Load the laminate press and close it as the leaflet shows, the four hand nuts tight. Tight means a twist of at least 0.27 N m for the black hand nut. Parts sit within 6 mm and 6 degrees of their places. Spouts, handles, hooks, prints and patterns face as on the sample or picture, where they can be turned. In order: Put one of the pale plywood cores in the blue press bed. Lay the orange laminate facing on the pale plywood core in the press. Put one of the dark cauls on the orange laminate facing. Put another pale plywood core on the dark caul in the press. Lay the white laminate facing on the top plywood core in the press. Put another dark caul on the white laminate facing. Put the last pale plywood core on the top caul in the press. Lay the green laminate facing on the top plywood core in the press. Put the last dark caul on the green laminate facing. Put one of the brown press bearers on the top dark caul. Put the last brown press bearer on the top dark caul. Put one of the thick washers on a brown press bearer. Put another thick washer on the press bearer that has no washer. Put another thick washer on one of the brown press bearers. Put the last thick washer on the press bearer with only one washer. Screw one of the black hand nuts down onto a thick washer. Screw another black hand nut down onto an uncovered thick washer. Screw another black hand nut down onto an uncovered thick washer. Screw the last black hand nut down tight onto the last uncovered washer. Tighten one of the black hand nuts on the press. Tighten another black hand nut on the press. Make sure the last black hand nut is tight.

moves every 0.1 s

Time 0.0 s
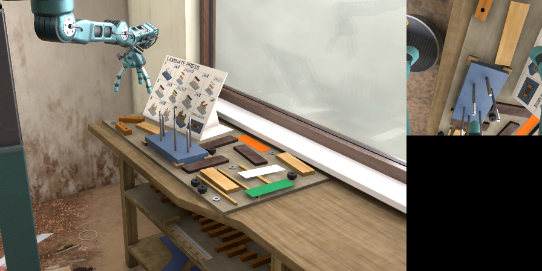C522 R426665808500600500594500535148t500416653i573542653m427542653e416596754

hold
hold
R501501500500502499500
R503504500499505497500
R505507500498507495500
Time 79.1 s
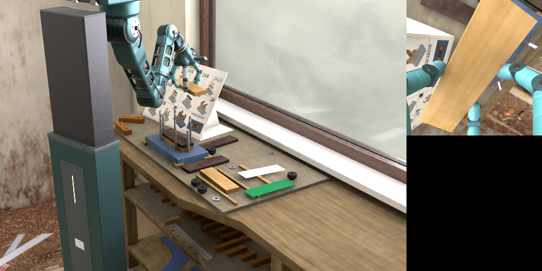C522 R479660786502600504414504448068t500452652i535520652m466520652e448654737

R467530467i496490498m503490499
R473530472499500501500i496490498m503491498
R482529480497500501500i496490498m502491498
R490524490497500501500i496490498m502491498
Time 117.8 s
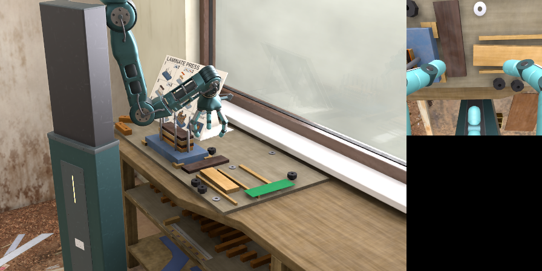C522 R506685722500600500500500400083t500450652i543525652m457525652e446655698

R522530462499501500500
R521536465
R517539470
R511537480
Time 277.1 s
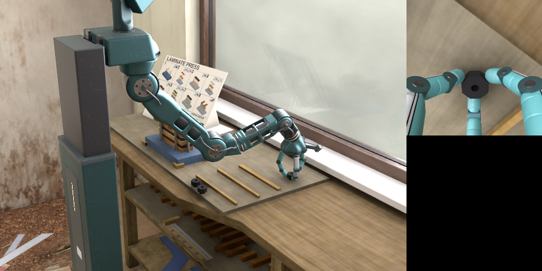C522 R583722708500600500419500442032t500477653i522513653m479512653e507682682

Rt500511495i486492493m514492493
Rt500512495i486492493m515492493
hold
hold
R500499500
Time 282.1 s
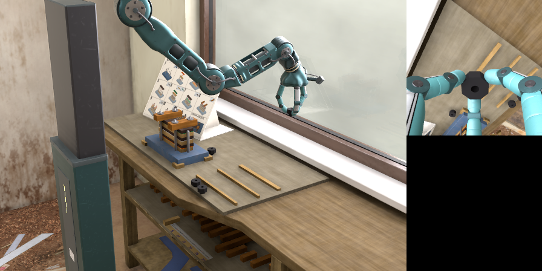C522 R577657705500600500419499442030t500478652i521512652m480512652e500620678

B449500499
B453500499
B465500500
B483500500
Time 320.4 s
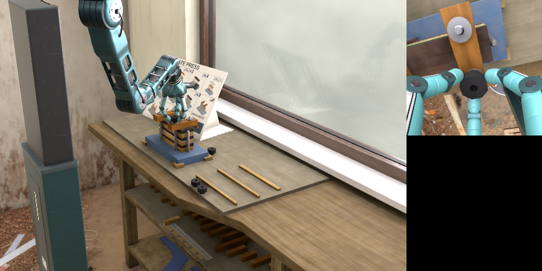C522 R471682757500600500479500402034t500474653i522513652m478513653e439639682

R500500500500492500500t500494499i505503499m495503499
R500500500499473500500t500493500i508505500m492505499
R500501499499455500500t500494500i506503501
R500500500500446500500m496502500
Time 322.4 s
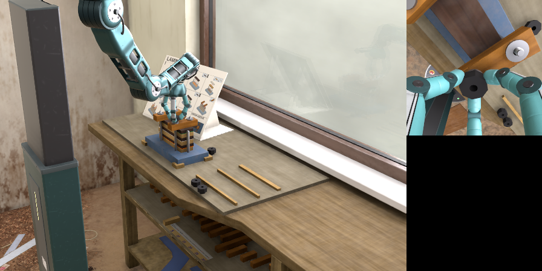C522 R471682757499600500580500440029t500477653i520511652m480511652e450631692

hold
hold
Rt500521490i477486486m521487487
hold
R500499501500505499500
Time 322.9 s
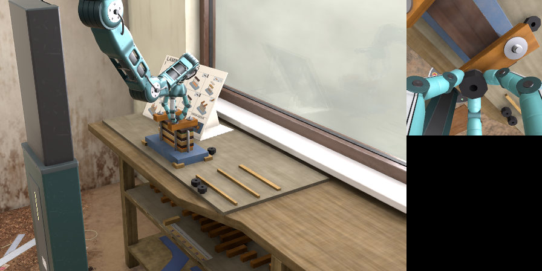C522 R471682757500600500579500438029t500477653i519511652m481511652e450632691

R500499501500519499500t500522490i477485486m522486487
R500499500500532500500i477485486m522486487
R500499500501538500500i477485486m522486487
R500499501501536500500t500522489i477485486m522486487
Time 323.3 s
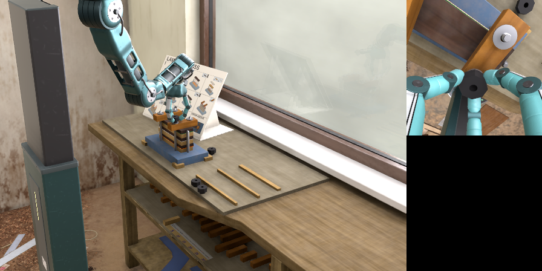C522 R471682757500600500551500414029t500477653i519511652m481511652e446635687

R501499501500523500500i477485486m522486487
Ri478485486m521486487
Ri478485486m521486487
Ri478485486m521486487
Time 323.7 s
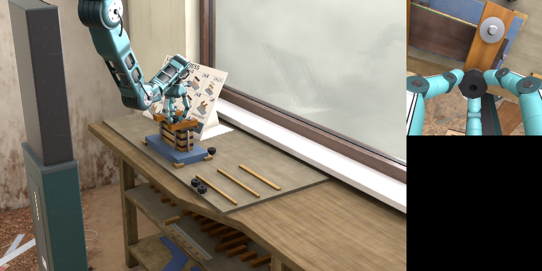C522 R471682757500600500534500406029t500476653i519511652m481511652e444637685

R501499502500505499500t500523489i478484486m522486487
R501499501500518499500i478484486m522485487
R501499501500532500500i478484486m522485487
R501499501500539500500i478484486m522485487
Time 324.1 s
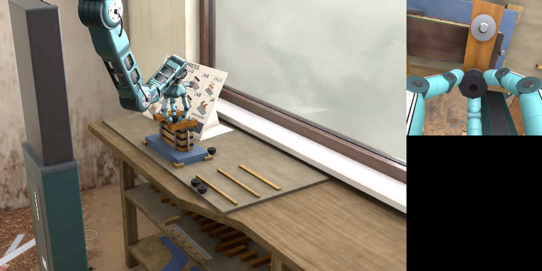C522 R471682757500600500513500401029t500476653i519511652m481511652e442638683

R501499502500537500500i478484486m521485487
R501499502500523500500i478484486m521485487
R502499501500510499500i478484486m521485487
Rt500520490i476482485m521485487
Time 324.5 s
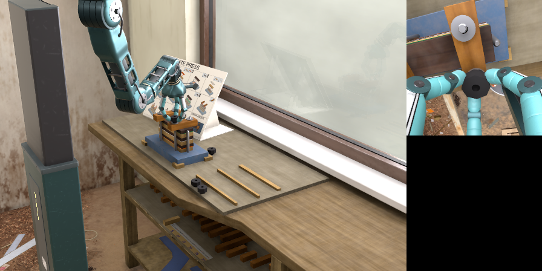C522 R470682758500600501480500402028t500479652i521512653m481511652e439639682

Rt500518491i477483486m520486488
Rt500513494i483487491m514490492
R502499499499503500500t500504498i495496498m504497498
Rt500499500i501500500m499500500
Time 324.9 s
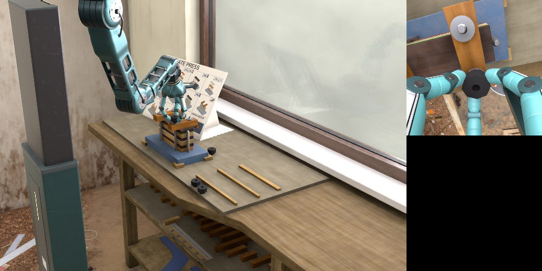C522 R470682758500600500479500402029t500479652i522512653m480511652e439639682

R502500498t500499500
R501500498500499500500t500498500i501501500m499500500
R501501498500498500500t500498500i502501500m499500500
R500501499500494500500t500493500i505503500m496503500
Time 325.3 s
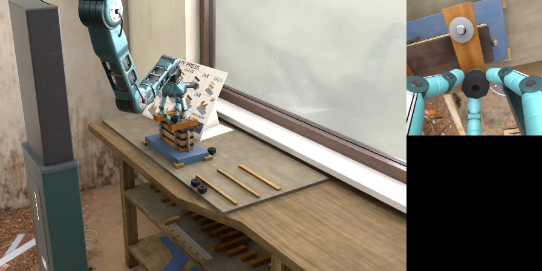C522 R471682758500600500479500402034t500476653i523513653m478513653e439639682

R500501499499480500500t500489499i506504499m492505499
R500500499499466500500t500504500i495497500m499500500
R501500500500460500500t500505500i495497500m499500500
R501500500501463500500t500511500i491495500m499500500
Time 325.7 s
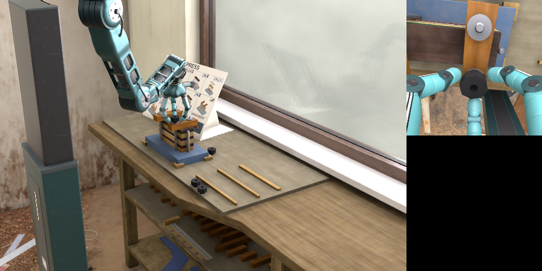C522 R471682757500600499520499402039t500474653i523513653m474515652e442637684

R500499501501478501500t500507497i490494495m512493496
R499499500500492501500t500518491i477486486m526485487
Rt500528483i466481474m538478475
R499499499t500529482i466480473m535479475
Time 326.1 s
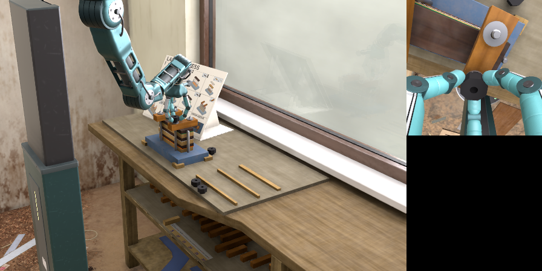C522 R471682758500600500540500408029t500478651i518510651m479512651e444636686

R499499499500504500500t500528483
R499498498500519500500i467481474
R499498498500534500500t500527484
R498498499500542500500
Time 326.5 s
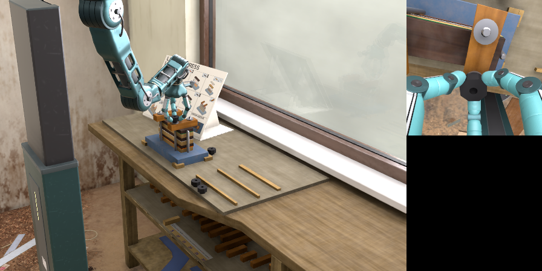C522 R471682758500600500517500401027t500479651i517510650m478513651e442637684

R498498499500541500500i468481475m536479474
R498498499501526499500
R498498500501512499500
hold
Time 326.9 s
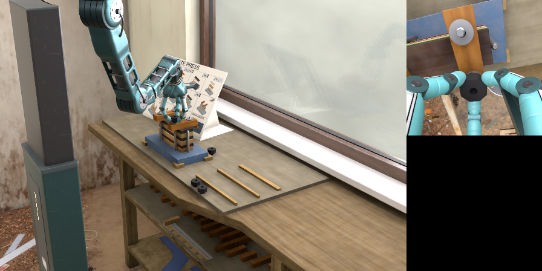C522 R471682757500600500481500402027t500479650i517510651m478513651e439639682

R498498500
R499499500500500500500
hold
hold
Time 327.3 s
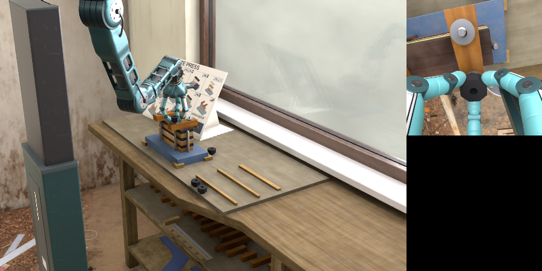C522 R471682758500600500484500401027t500479650i517510650m478513651e440638683

hold
R498499500500506500500t500521489i474484482m531482480
R498498500501507500500t500508497i489494495m513492495
Rt500499500i500500501m500500501
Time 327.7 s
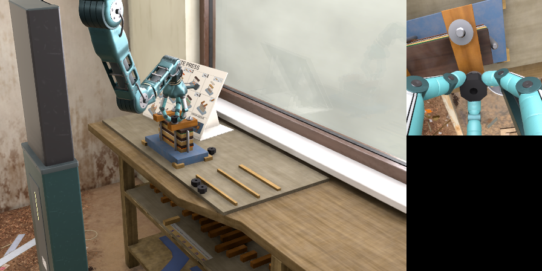C522 R471682758500600500481500402028t500479651i517510651m478513651e439639683

R498499500500503500500t500499500i501500500m499500500
R497499500500501499500t500498499i501501499m499500499
R498500500500496499500t500498499i501501499m499501499
R499500499500478500500t500495500i504502499m496502500
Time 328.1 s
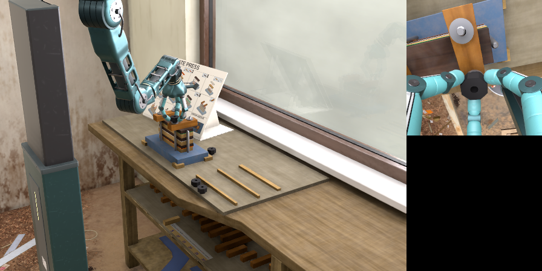C522 R471682758500600500482500402034t500476650i521512652m476514651e439639682

R500500499500463500500t500495502i502501501m500500501
R500499500500471500500t500496502i502501501m506497501
R501499501500487500500t500503500i495497499m506497499
Rt500518493i478487489m521488489
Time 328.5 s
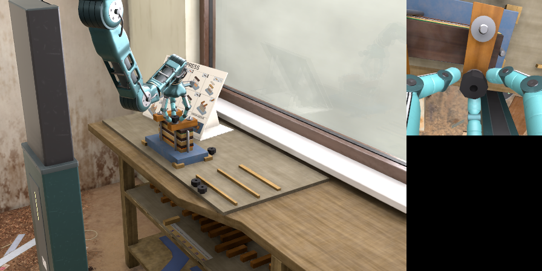C522 R471682757500600500520500402037t500471652i522513652m477513652e442637684

R500500500t500504500i497498500m499500500
Rt500499501m502499500
Rt500511496i484491492m518490492
Rt500524488i470483480m532481479
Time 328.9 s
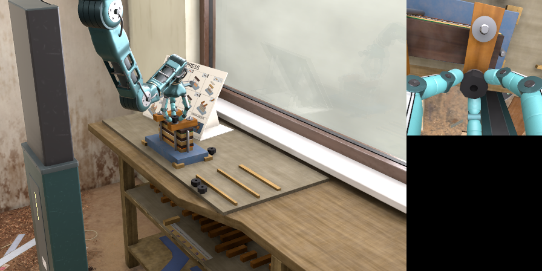C522 R471682757500600500520500402032t500475652i520511652m478513652e442637684

R500501500500501500500t500529483i464479472m538478472
R501500500500510500500
R501500500500522500500
R501499500500528500500m535480473
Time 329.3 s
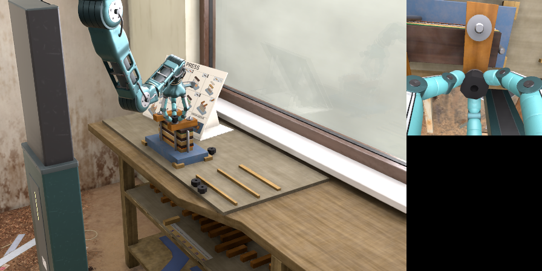C522 R471682757500600500506500400028t500478651i519511651m480511651e441638683

R501499500501528500500
R501499499501520500500t500526485m535480473
hold
Ri468482474m538479472
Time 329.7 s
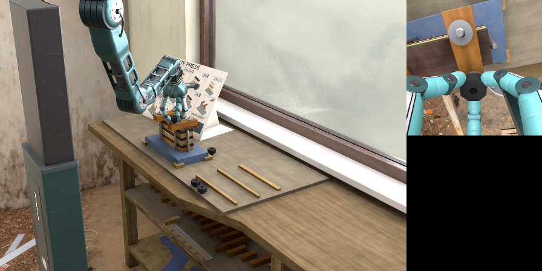C522 R472682757500600500481500402027t500479650i516509650m478513652e439639682

hold
R499500500500500500500
hold
Rt500524487i468483474m538479472
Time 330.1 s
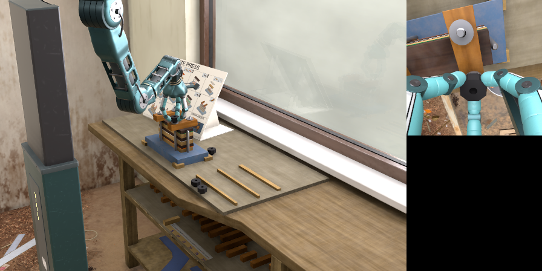C522 R472682757500600500482500402027t500479650i516509650m478513652e439639682

Ri467483475m538479472
R500500500500500500500i467483475m538479472
Ri467483475m539479472
Ri467484475m539479472
Ri467484475m539479472
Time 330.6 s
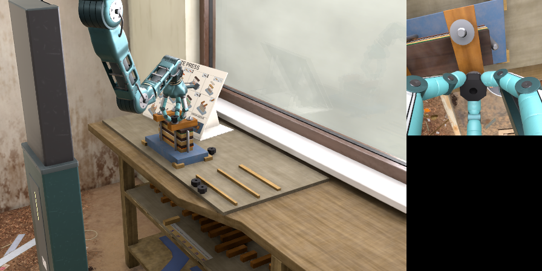C522 R472682757500600500484500401027t500479650i516509650m478513652e440639683

Ri467484474m539479472
R499500500500503500500t500512494i481491489m522488489
R498499500500505500500t500499500i499500500m501500500
R497499500i501500500m499500500
R497500500500503499500t500499500i501501500m499500500
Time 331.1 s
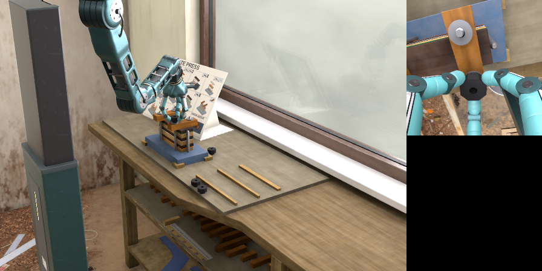C522 R472682757500600500480500402031t500477650i518510651m476514652e439639683

Rt500499500i501500500m499501500
R498500500500501500500t500498500i501501499m498501500
Rt500492501i508505500m495503500
Rt500490502i510506500m496502500
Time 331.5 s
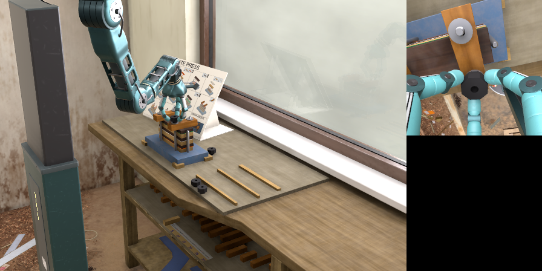C522 R471682758500600500479500402037t500474650i522512651m474515652e439639682

Rt500493502i510506501
Ri504502501
hold
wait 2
R500499499
